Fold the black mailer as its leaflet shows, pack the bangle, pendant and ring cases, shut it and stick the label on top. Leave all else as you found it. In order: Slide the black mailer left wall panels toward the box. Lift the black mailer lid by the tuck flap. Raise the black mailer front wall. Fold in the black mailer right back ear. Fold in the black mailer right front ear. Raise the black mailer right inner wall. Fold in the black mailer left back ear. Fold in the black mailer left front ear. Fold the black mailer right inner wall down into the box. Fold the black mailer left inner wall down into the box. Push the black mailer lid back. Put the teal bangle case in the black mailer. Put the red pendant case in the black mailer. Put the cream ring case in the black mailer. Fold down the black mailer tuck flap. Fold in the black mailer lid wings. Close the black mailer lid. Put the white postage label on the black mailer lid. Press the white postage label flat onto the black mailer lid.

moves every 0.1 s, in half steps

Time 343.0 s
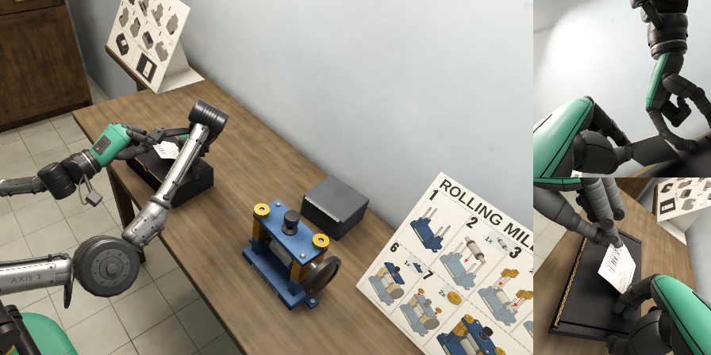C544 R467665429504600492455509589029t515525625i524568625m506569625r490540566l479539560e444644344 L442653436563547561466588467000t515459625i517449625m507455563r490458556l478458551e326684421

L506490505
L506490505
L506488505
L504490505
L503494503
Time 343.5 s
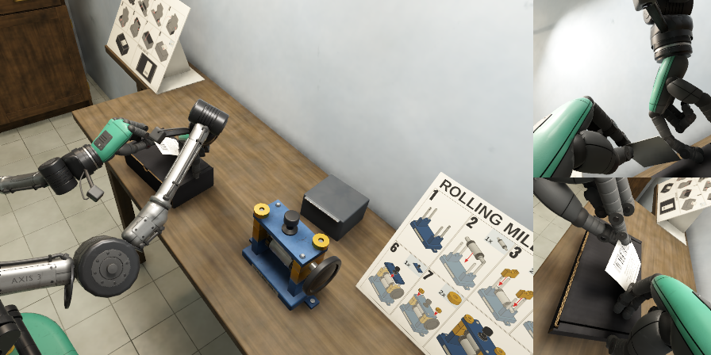C544 R467665429504600492455509589029t515525625i524568625m506569625r490540566l479539560e444644344 L443650437563547561466588467000t515459625i517449625m507455563r490458556l478458551e328684422

hold
L502500501
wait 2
R505496503 L506504505491494492500
R509478510496504501500 L511506507484490482500
R516456533498508501500 L513508509478488475500
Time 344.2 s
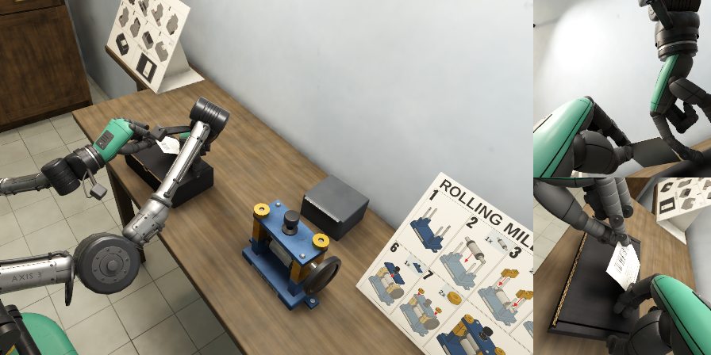C544 R467664430504599491456510589031t515525625i524568625m506573628r490540566l479539560e444642345 L444651437564547561472588461000t515459625i517449625m507455563r490458556l478458551e330684420

R520444553500512500500m500498499 L511508507480490475500
R511456543m500495498 L504504505487492483500
Rm500495498
R501498502
L501500498t503487496i501504498r500499500
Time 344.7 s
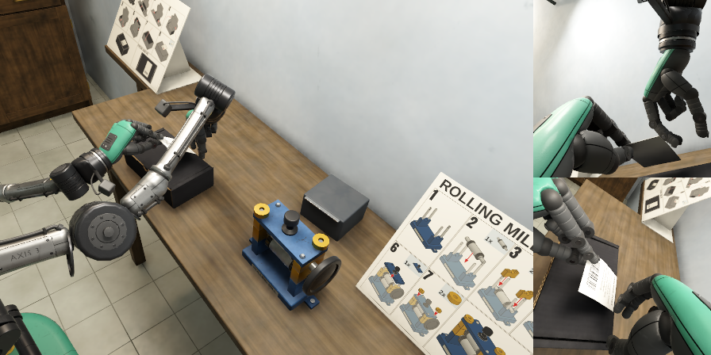C544 R470656437503599490461510591029t515525624i524568625m506569626r490540566l479539560e442633354 L446651439566545560485586451000t515459625i517449625m507455563r490458556l478458551e332684415

hold
hold
hold
R500500500
hold
L498498501
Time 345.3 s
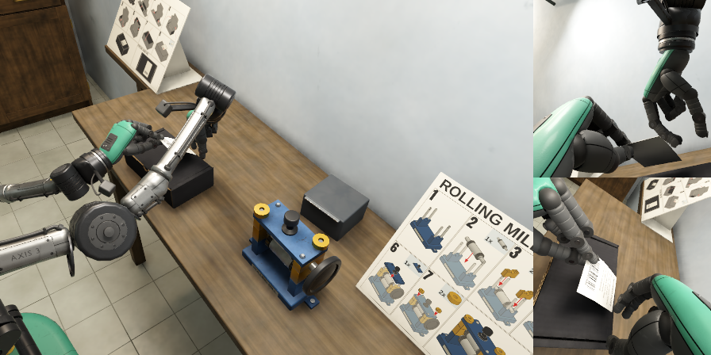C544 R470656437503599490461510591029t515525624i524568625m506569626r490540566l479539560e442633354 L446651438566545560485586451000t516459625i517449625m507455563r490457556l478458551e332684415

hold
R498500501
hold
R488500510 L499506498499498498500
R473500527500498500500 L499516496499494496500
